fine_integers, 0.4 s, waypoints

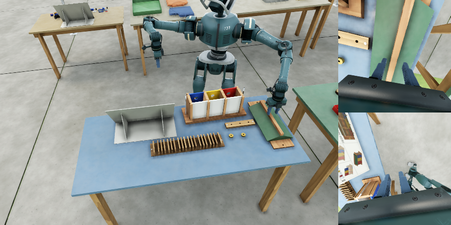R 430 -379 311, 0 0 -100, -93 -38 0, 24. L 556 422 99, 0 0 -100, -36 93 0, 44. Base. Camera 1774 73 1203, -69 -20 -69, -23 97 -5
42972,-37926,31108,-26070,17490,-38,2378,55573,42186,9946,5799,-30859,-29,4364,0,0,0

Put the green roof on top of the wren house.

42969,-37936,31091,-26069,17490,-34,2378,55739,41880,6330,5660,-30857,56,4364,7,-16,0
